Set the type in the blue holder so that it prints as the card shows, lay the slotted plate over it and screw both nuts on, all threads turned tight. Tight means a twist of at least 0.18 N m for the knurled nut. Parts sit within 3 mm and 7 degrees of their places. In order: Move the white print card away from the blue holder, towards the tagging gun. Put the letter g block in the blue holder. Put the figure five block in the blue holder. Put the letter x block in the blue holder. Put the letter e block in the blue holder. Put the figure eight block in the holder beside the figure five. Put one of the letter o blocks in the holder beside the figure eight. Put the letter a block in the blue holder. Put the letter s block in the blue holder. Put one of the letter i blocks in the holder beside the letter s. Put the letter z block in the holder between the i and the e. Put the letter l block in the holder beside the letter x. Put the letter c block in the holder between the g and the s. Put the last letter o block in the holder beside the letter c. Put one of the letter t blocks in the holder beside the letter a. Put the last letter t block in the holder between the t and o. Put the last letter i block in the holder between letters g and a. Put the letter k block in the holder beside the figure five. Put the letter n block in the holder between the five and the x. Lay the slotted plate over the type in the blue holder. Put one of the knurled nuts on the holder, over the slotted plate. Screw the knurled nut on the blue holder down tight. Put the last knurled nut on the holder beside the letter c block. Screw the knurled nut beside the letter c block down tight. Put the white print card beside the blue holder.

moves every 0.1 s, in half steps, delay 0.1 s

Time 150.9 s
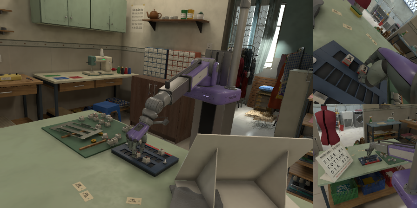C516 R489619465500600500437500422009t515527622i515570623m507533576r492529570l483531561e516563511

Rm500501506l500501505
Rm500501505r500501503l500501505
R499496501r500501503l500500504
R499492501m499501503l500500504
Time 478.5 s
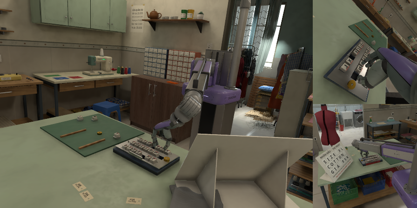C516 R511606466500600500419500559035t515522622i524572623m506573623r492531579l482532570e544553475

R399494578500470500500
R398498582499468501500
R398500582499468501500
R395498582500468503500
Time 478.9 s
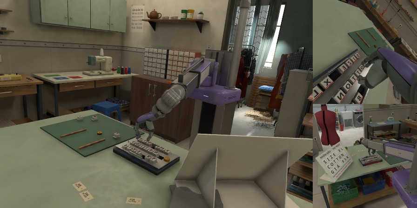C516 R491605482501600500408501540036t515522622i524572623m506573623r492531579l482532570e529551495

R395498582500468503500
R397498581499468501500
R395498582499468501500
R397498581499468501500
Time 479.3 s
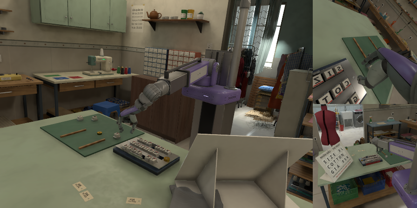C516 R469605498501600500402501518036t515522622i524572623m506573623r492531579l482532570e513551515

R395498582500468503500
R395498582500468503500
R398500579499470501500
R409512571499474501500
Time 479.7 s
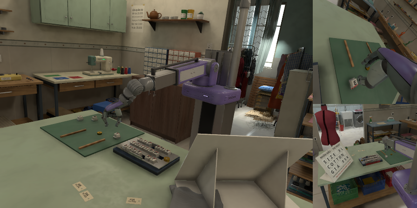C516 R448605515500600500400500494036t515522622i524572623m506573623r492531579l482532570e495551535

R425526558499478501500
R453536538499486501500
R478538520500494500500
R493524507
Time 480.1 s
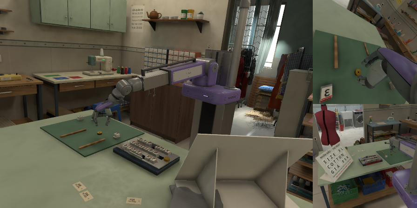C516 R434611525500600500402500481036t515522622i524572623m506573623r492531579l482532570e481556549

hold
hold
hold
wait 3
R496486507
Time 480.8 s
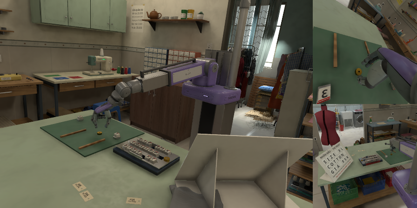C516 R434614525500600500402500481036t515522622i524572623m506573623r492531579l482532570e480558550

R492476511
R490492513
R493514510
R496516507
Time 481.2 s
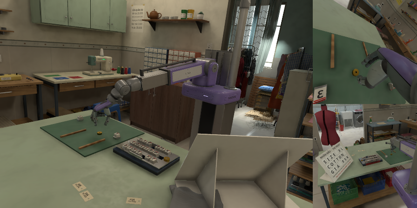C516 R432611527500600500402500481036t515522622i524572623m506573623r492531579l482532570e479557551

hold
hold
hold
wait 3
R500516494
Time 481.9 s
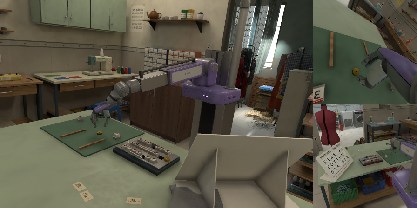C516 R432614528500600500402500481036t515522622i524572623m506573623r492531579l482532570e478559551

R501532490
R501538493
R501534499
R500526500
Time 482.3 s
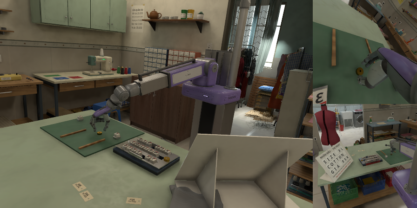C516 R432620526500600500402500481036t515522622i524572623m506573623r492531579l482532570e478563550

R500516500
R501506501
R501502501
R500500503
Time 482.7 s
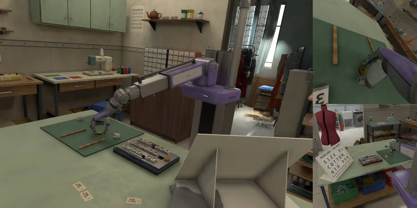C516 R432623526500600500402500481036t515522622i524572623m506573623r492531579l482532570e478567550

Rt500504500i500496500m500497500
Rt500507500i500493500m500493500
Rt500511500i500495500m500490500
Rt500506500i500494500m500495500
Rt500506499i500495500m500496500
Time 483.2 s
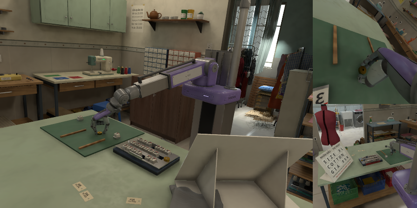C516 R432623526500600500402500481024t515526623i524567623m506565623r492531579l482532570e478567550

Ri500499500m500499500
Rt500509497i499498499m500497499r500500497l501500499
Rt501513496i499496499m500495498r500499496l501499496
R500492500r500499496l502499496
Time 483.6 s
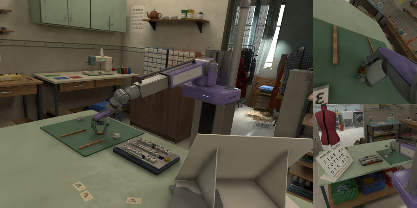C516 R432623526500600500402500481020t515529622i524564623m506563623r492531577l482532570e478567550

R501476501i499495499m500495498r500499496l502499496
R501452501r500499496l501499496
R500432503t500506499i499496499m500496499r500499496l501499496
R500438503r500499496l501499496
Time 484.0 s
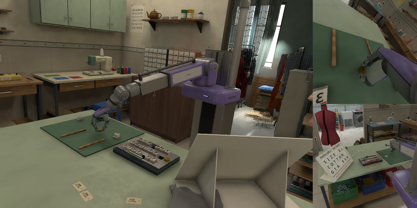C516 R432617526500600500402500481019t515530622i524564623m506563623r492530573l483531564e478563550

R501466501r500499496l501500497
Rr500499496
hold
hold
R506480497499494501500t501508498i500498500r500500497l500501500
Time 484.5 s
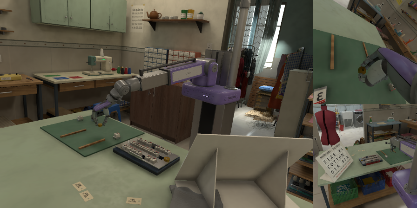C516 R432611526500600500402500481019t515529622i523564623m506563623r492528569l484530560e478556550

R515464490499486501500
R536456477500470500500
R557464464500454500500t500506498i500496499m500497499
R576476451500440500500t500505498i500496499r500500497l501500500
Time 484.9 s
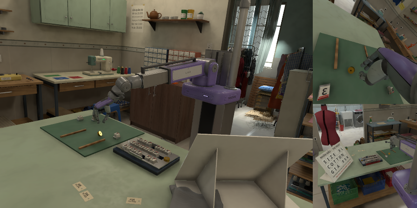C516 R435606523500600500404500470010t516536621i523562623m506560622r492528567l483531559e481552550

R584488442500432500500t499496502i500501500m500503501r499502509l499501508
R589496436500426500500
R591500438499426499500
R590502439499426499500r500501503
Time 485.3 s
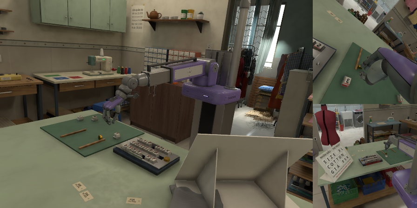C516 R452603512499600501428500431011t515535621i523561622m506561622r491530574l483531564e489549549

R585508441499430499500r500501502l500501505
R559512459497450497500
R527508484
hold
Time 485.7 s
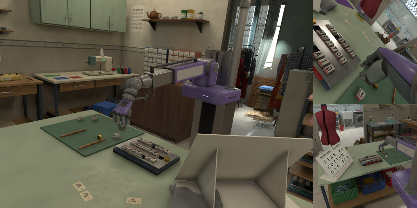C516 R468604500499600500466500406014t515533622i523562623m506562623r491531578l482532569e493550544

hold
R480498509500504500500t500498500i500502501m500502501
R458498515500510500500t500495500i500505501m500505501
R431496522500518500500t500491500i500508500m500508500
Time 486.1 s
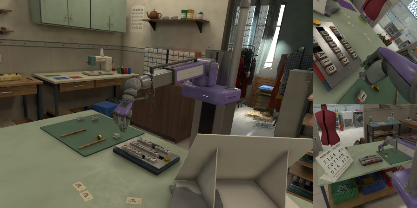C516 R468605500499600500467500405015t515533622i523563623m506562623r491531579l482532570e492551545

R411496528500524500500t500489500i500511500m500510500
R394498534500526500500t500489500i500513500m500511500
R387500536500528500500t500490500i500511500m500510500
R394510534500526500500i500507499
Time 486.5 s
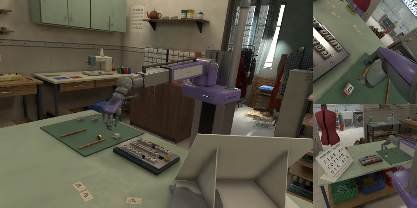C516 R450604505500600500453500411038t515522622i523575624m506574623r491531579l482532570e479551547

R413520527500522500500
R442528519500516503500i500500499
R469530512500510503500
R489520506
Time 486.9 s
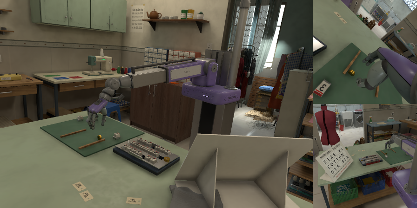C516 R432608511501600500440500420050t515515622i523581623m506580623r491531579l482532570e466554549

hold
hold
hold
hold
hold
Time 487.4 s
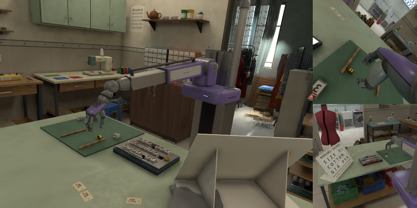C516 R430611511500600500439500421050t515515622i523580623m506580623r491531579l482532570e465557550

hold
R507510493500504500500
R515520484500508500500
R518526478500512500500
R518526478500512500500
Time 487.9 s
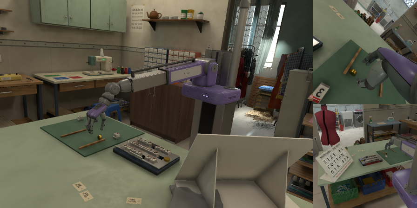C516 R432614509500600500436500423050t515515622i523580623m506580623r491531579l482532570e467559548

R513526487
R507524496
R501518501
R500512500
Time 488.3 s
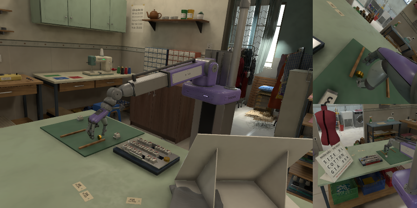C516 R434620506500600500432500426050t515515622i523580623m506580623r491531579l482532570e470564544

R497506497
R494500494
R493498493
R493498493
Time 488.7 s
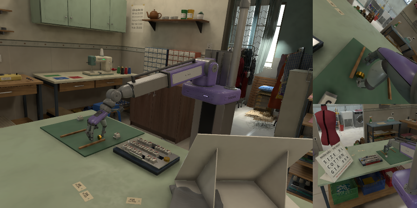C516 R433621505500600500432500426050t515515622i523580623m506580623r491531579l482532570e469565544

R494498494
R494496494
R496496496
R494498497
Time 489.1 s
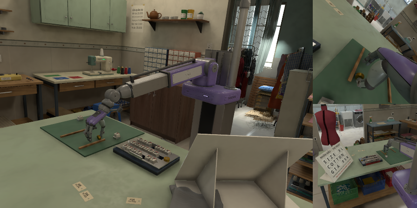C516 R432621504500600500432500426050t515515622i523580623m506580623r491531579l482532570e467565542

R494498497
R496496496
R499488499
R501478504t500502500i500498500m500498500
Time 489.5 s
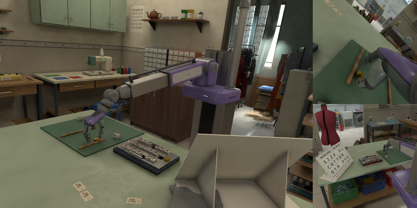C516 R431621503500600500433500426050t515515622i523580623m506580623r491531579l482532570e466565541

R509464520t500505500i500494500m500494500
R515456531
R512468525i500495500m500495500
hold
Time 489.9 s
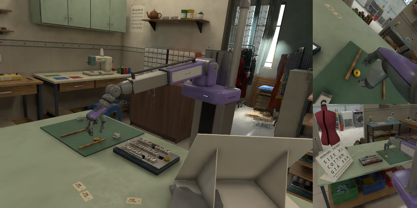C516 R432614507500600500433500426041t515519622i523575623m506575623r491531579l482532570e468560544

R500498503
Ri500501500
Rt501505499i500498500m500497499r500499498l500500499
Rt500501500i501500500m500501500r500500499l500500501
Rt500502500m500500499l500500501
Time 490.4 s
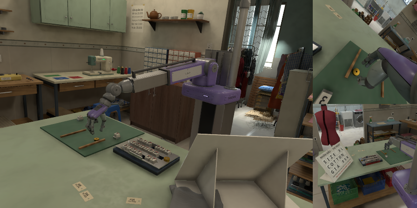C516 R432614507500600500433500426035t515522622i523573623m506572623r491531578l482532570e468559545

Rm500502500
hold
Ri499500500
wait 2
R503516497500506500500
R506534494500512500500
R506540494500510500500
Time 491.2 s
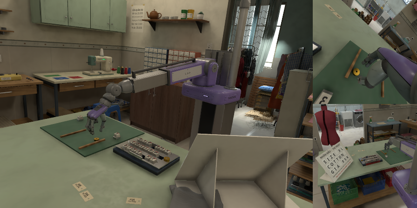C516 R433615507500600500431500427036t515522622i523573623m506573623r491532578l482532570e469560544

R503534500
R501524501
R500516503
R501508501
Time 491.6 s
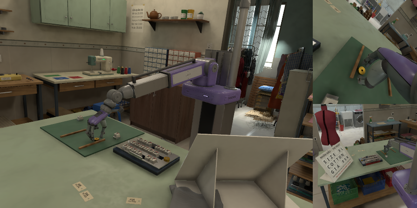C516 R433622506500600500428500430036t515522622i523573623m506573623r491532578l482532570e470566543

hold
Rt500499500
Rt500503500i500498500m500497500
Rt500507500i500494500m500494500
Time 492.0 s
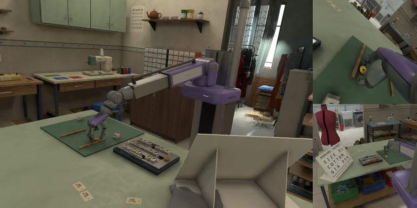C516 R433624506500600500428500430036t515523622i523573623m506573623r491532578l482532570e470567543

Rt500510500i500491500m500491500
Rt500505500i500492500m500496500
Rt500506499m500495500
Rt501503499i500499500m500499500
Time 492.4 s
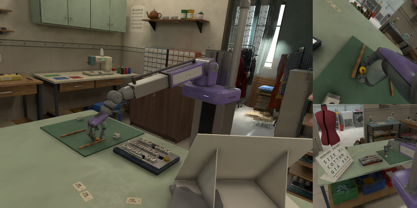C516 R433623506500600500428501430024t515526623i523565623m506566623r491532578l482532570e470567543

Rt501508498i500498499m500498499r500499498l501500499
Rt501512496i500496499m500496498r500499496l501499497
Rt502516495i499494499m500494498l502499496
Rt501514496i499494499r500499496l502499496
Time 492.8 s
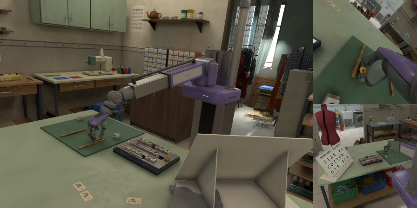C516 R433624506500600500428500430019t515530621i524563623m506564622r491531576l482532568e470567543

R499490501t501512496r500499496l502499496
R499476501m499494498r500499496l501499496
R501454501r500499496l501499496
R503432503r500499496l501500497
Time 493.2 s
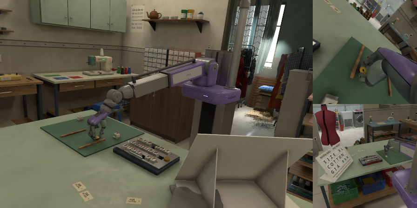C516 R433621506500600500428500430018t515531621i524563623m506564622r492530572l484530563e470566543

R501438501t501511497r500499496l500500497
R500466503r500499496
Rr500499496l500500498
Ri499493498r500500496l500501498
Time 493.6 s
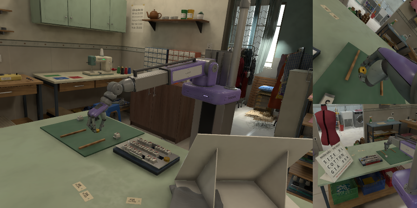C516 R433611506500600500428500430018t515530622i524563623m506564622r492528568l483530559e470557543

hold
R501494501
R508480500500496500500i499494499r500500497
R520464497500492500500
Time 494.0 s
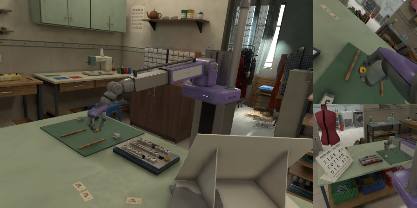C516 R433611506500600500428500430018t515530622i524563623m506564622r492529566l483531557e470557543

R544458492500482500500
R570460485500470500500
R594474480500460500500
R609490477500454500500
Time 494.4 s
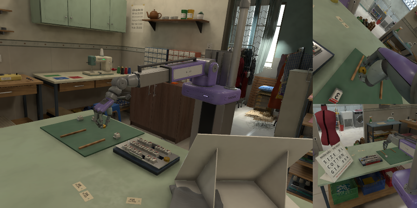C516 R444603503500600501441500420018t515530622i524563623m506564622r492528564l483531556e476550544

R616500475499452499500
R613508476499452499500
R592524480499460499500
R566542486500470497500
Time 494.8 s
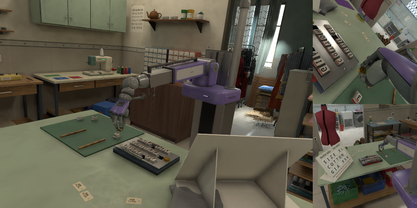C516 R467604498499600500470500405018t515530622i524563623m506564622r492528564l483531556e489550543

R537546494500484497500
R514540500
R501522501
hold
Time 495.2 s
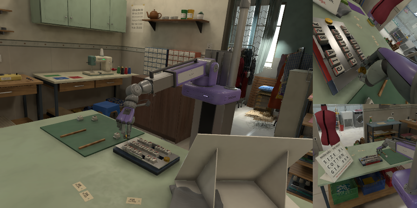C516 R473613497500600500480500402018t515530622i524563623m506564622r492528564l483531556e493557542

hold
Rt500511496
hold
hold
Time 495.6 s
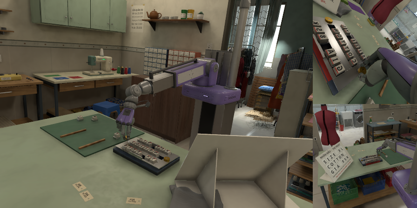C516 R473613497500600500480500402018t515530622i524563623m506564622r492528564l483531556e493558542

hold
R507498496
R513500493
R511502494
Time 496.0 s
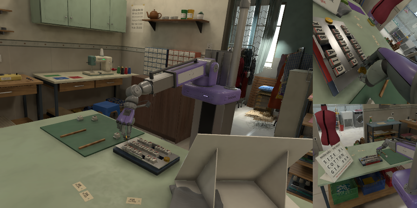C516 R474613496500600500480500402018t514530621i524563623m506564622r492528564l483531556e493558541

R504504499
R499504501
R499502501
R500502503
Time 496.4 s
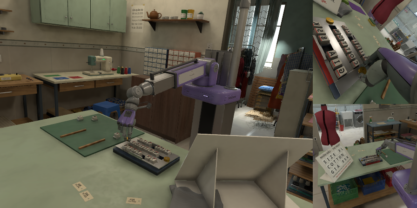C516 R475615495500600500480500402018t514530621i523563623m506564622r492528564l483531556e495559540

hold
R500502503
R500502503
R499502501
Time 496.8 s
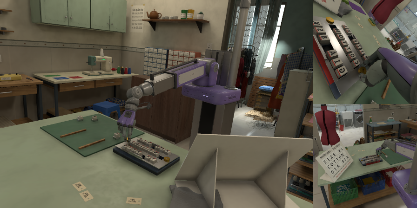C516 R475615495500600500480500402018t514530621i523563623m506564622r492528564l483531556e495560541

R500502500
hold
hold
hold
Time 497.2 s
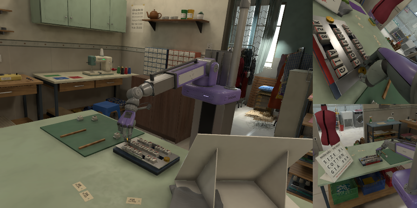C516 R475616495500600500480500402018t514530621i523562623m506563622r492528564l483531556e495560540

R500502503
hold
R499502501500504500500
R499500501500514500500
R500500503500546500500
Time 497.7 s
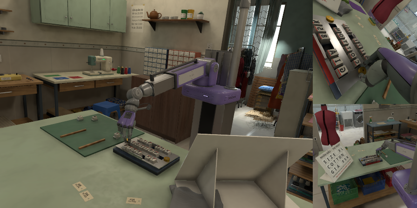C516 R475616495500600500479500402018t514530621i523562623m506563622r492528564l483531556e495561540

R501500501500580500500
R501498499499596501500
R501496499499596501500
R500496500500600503500t502511497i499493498
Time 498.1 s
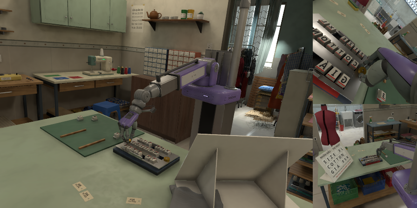C516 R475617495501600500436501423018t514530621i524562623m506563622r492528564l483531556e505561538

R499496501501606501500
R499496501500596503500
R500496500501562504500
R500498500501530501500
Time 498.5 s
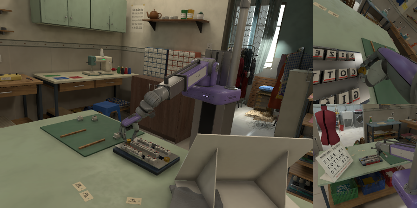C516 R475617495501600499401500483018t514530621i524562622m506563622r492528564l483531556e515561525

hold
hold
hold
R500500503
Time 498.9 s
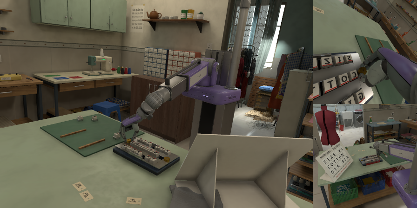C516 R475617495500600499400500496018t514530621i524562622m505563622r492528564l483531556e516561521

hold
hold
hold
R501500501
